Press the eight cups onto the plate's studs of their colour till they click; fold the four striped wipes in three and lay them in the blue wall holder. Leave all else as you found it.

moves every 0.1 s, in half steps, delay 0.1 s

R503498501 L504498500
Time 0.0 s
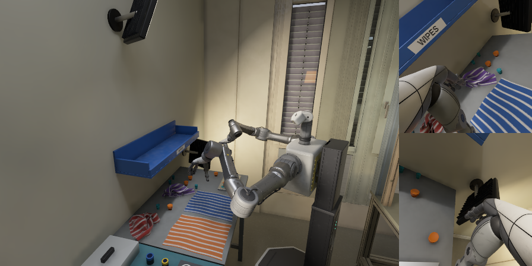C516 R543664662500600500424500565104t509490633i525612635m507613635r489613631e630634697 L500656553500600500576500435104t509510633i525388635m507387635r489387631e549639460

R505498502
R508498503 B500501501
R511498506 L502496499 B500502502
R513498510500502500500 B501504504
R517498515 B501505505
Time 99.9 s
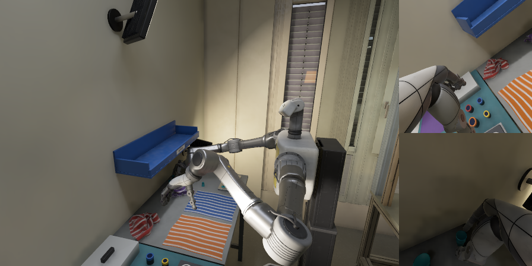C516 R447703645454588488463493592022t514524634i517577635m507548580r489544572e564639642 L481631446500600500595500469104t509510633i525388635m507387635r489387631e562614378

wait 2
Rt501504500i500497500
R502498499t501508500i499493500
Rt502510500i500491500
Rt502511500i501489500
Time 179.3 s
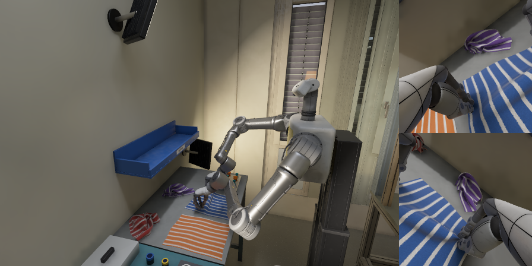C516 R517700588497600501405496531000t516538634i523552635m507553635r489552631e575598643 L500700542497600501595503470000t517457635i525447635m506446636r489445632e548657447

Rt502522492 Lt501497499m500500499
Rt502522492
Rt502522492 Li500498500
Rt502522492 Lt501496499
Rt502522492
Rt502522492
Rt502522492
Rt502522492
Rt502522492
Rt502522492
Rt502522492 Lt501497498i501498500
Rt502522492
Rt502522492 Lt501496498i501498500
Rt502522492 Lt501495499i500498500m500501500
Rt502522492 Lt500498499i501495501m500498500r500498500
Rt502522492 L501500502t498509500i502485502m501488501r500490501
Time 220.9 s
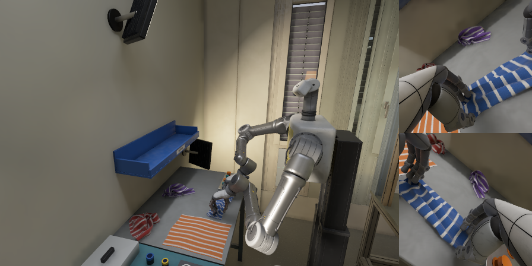C516 R549698572500600500404500527030t515527634i525573635m507574635r489575631e585615646 L528699530500600500594500465031t515473634i525426635m507425635r489424632e563664435

R507522496m500501500 L502520499t499503501i501497500m500499500
R503520497 L502516499i501498500m500499500
R502514499 L502512499
R502510499 L502508499
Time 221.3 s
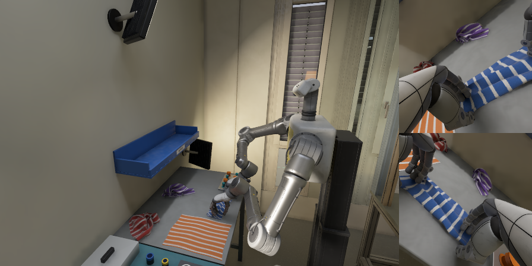C516 R550703571500600500404500526031t515527634i525574635m507575635r489575631e586619645 L529703530500600500594500465030t515472634i525426635m507426635r489424632e565664434

hold
L502500499
hold
hold
hold
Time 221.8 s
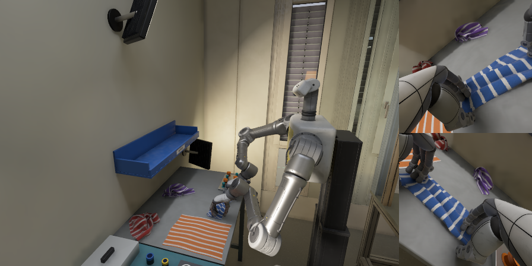C516 R550704571500600500404500526031t515527634i525574635m507575635r489575631e586620644 L529704530500600500594500465031t515473634i525425635m507425635r489424632e565665434

R498498501t501503500i500497500m500497500r500496500 L498498501t500497500i500502500m500503500r500504500
R496498501t501505500i500496500m500495500r500495500 L496498501t501495500i500504500m500504500r500506500
R496498501i500496500m500495500r500495500 L496500501501502502500m500504500r500506500e488494502
R496498501501498502500t501504500i500495500m500495500r500495500 L496500501t501496500i500504500m500504500r500506500
R494498502t500503500i500495500m500495500r500495500 L494498500t500497500i500504500m500504500r500506500
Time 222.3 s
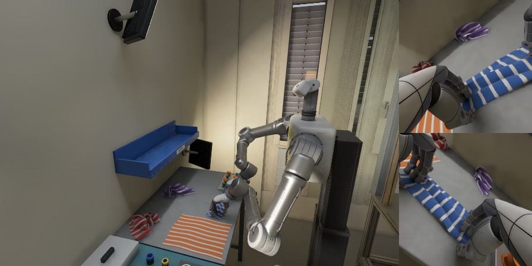C516 R550704571500600500404500526023t515531634i525570635m507570635r489570631e586619644 L528704531500600500593500464024t515469634i525429635m506429635r489430632e564664434

R496498501t500503500i500495500m500495500r500495500 L494498502t500497500i500504500m500504500r500506500
R496498501t501503500i500495500m500495500r500495500 L496498501t500497500i500504500m500504500r500506500
R496500501t501504500i500495500m500495500r500495500 L496498501t501497500i500504500m500504500r500506500
R494500502i500495500m500495500r500494500 L496500501t501497500i500504500m500504500r500506499
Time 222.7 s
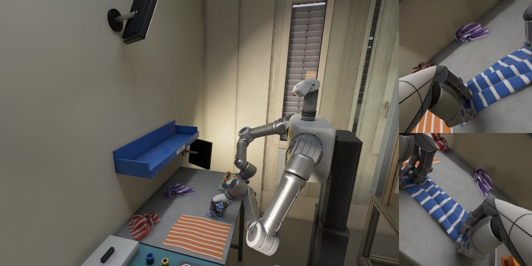C516 R548704572500600500403500525013t516535634i525564635m507564635r489564632e586619645 L527704531500600500593500464015t516465634i525434635m506434635r489437632e563664434

R496498501t501504500i500495500m500495500r500494500 L496500501t501496500i500504500m500504500r500506499
R498498501t501504500i500495500m500495500r500494500 Li500504500m500504500r500506500
Ri500494500m500494500r500494500 Lt501496500i500504500m500504500
Rt501504500i500494499m500494499r500495500 Lt501497500i500504500m500504500r500504500
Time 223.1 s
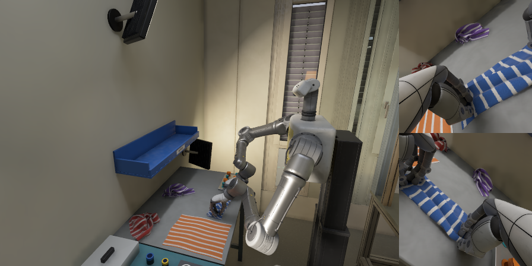C516 R547704572500600500403500525002t517539634i525558636m507558636r489557632e586618645 L526704532500600500593501464006t517461634i525439635m506439635r489445631e563664435

Rt501505500i500494498m500494499 Lt501496500i500504500m500504500
Rt501504500i500496499 Lt501497500i500504500m500505500
Rt501510497i498494498 Lt501497500i500505500m500505500
Rt502519493i497489496m499493496 Lt501497500i500505499m500505500
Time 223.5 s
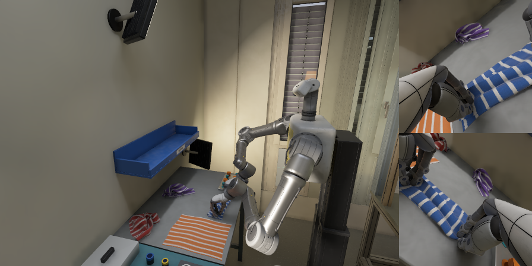C516 R547704572500600500403500525000t516539635i526554636m507555637r489552632e586618645 L526704531500600500593501464000t517457634i525444635m506445635r489448631e563664435

Rt503526490i496486494m499491495 Lt501496500i499505499
Rt503526490 Lt501495500
Rt503526490 Lt501494499
Rt503526490m498490495 Lt501495498i499502499m500502499
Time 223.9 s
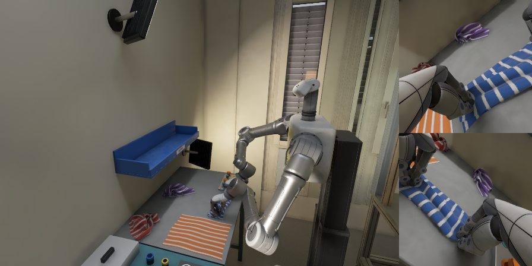C516 R547704572500600500403500525000t516539635i527551635m508555637r489552632e586618645 L526704531500600500593500464000t517457635i526446636m507448636r489449631e563664435

R502498499t503526490 L500498500t501488496i498507498m500504498
R500494500t503526490 L499494498t502480493i497511496m499507497
R500488500t503526490i494489495 L501488497t503476490i496513495m499508496
R498484501t503526490 L501482497t503477491
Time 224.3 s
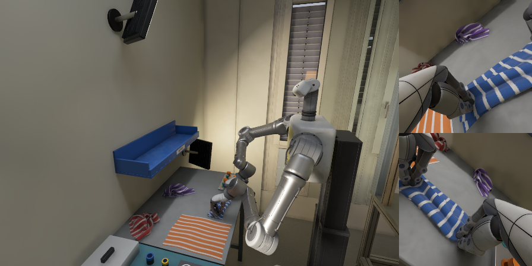C516 R547704572500600500403500526000t517539635i527551635m507555637r489552632e586618645 L525704531500600500593500464000t518455635i526446636m507448636r489449631e562664435

R498480501t503525490 L501478497t502478490
R499478503t503525490 L501476497t502478490i497514494
R499476503t503523491 L503478497t502478490
R498478501t503523491 L502480499t503477490
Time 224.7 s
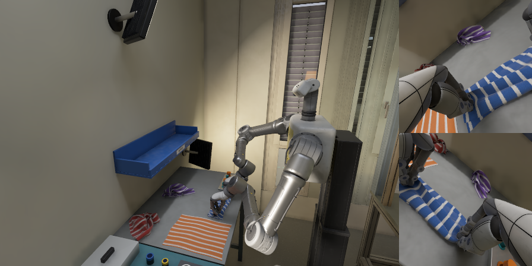C516 R546700573500600500403500525000t517541635i525552635m507554636r489552632e585616646 L525700531500600500593500464000t518455635i524446635m507449636r489449631e562663435

R500482500t503523491 L502482499t503476490
R500486500499500498500t503523491 L501486497t500499500i502500500m500496500r500496500
R500490500t503523491 L501490497t500501500i502499500
Rt503523491 Li502499500
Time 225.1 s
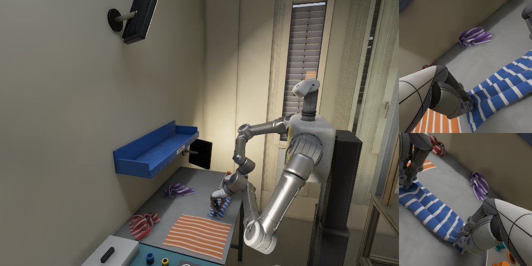C516 R546697573500600500403500526000t517541635i525552635m507554636r489552632e585613646 L526697531500600500593501464000t518455635i523445636m507448636r489448631e561663435

Rt503523491 L502496499t500498499i500501499
Rt503523491 Lt501496499i500502499
Rt503523491 Lt501496499i499503499m500501500
Rt503523491 Lt501496499m500501499
Rt503523491
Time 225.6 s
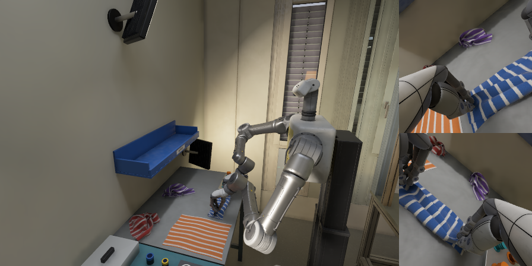C516 R546696573500600500403500525000t517541635i525552635m507554636r489552632e585613647 L525696531500600500593500464000t518454634i525444636m507446635r489445631e561663435

Rt503523491
Rt503523491
Rt503523491
Rt503523491
Rt503523491
Rt503523491
Rt503523491
Rt503523491
Rt503523491
Rt503523491
Rt503523491
Rt503523491
Rt503523491
Rt503523491
Rt503523491
Rt503523491
Rt503523491
Rt503523491
Rt503523491
Rt503523491
Rt503523491
Rt503523491
Rt503523491
Rt503523491 Lt501497499
Rt503523491
Rt503523491
Rt503523491
Rt503523491
Rt503523491
Rt503523491
Rt503523491
Rt503523491
Rt503523491
Rt503523491 Li500502499
Rt503523491
Rt503523491
Rt503523491 Li499503499
Rt503523491
Rt503523491 Lt501496499
Rt503523491 L504500499t500498499i499502500m499500500r500499500
Rt503523491 L506502500501500502500t499504499i500496500m500495500r500494500
Rt503523491 L511506501501500504500t498512500i501489500m500489501r500491500
Rt503523491 L515512501503500508500t498514500i501485501m500486500r500491500
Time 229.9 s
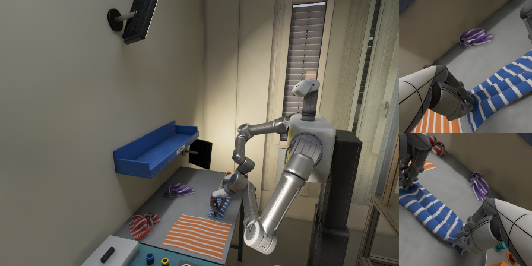C516 R546696573500600500403500525000t517541635i525552635m507554636r489552632e585613647 L526697531499600500593501464000t517456634i525442636m506443635r489441631e561663435

Rt503523491 L516514503503500508500i500490500m500490500r500491500e511504496
Rt503523491 L513516502502500506500
Rt503523491 L506518500501500504500
Rt503523491 L504520501t500500501i499500499
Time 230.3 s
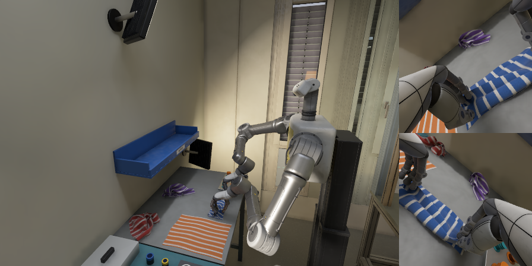C516 R546696573500600500403500525000t517541635i525552635m507554636r489552632e585612646 L528700531494600502593506464022t515469634i525430636m507431635r489431631e564664434

Rt503523491 L500518500
Rt503523491 L496514501t500499500
Rt503523491 L494510502
Rt503523491 L494506502
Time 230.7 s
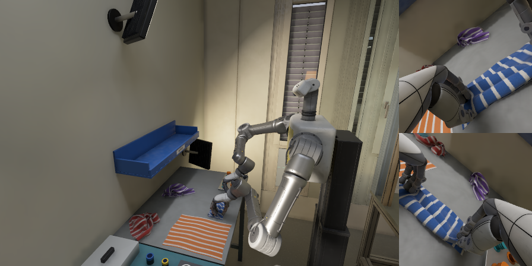C516 R546696573500600500403500525000t517541635i525552635m507554636r489552632e585613646 L528704532494600502593506464022t515468634i524430635m507430635r489430631e565665434

Rt503523491 L496504501
Rt503523491 L498500501
Rt503523491
Rt503523491
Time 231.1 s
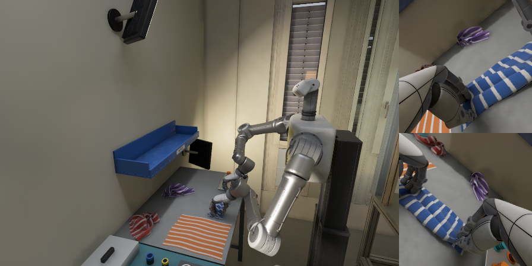C516 R546696573500600500403500525000t517541635i525552635m507554636r489552632e585613646 L527704532494600502593506464021t515468634i524430635m507431635r489430631e565665434

Rt503523491
Rt503523491
Rt503523491
Rt503523491 L502500499
Rt503523491 L502502499
Rt503523491 L502502499
Rt503523491 L502502499
Rt503523491 L501502497
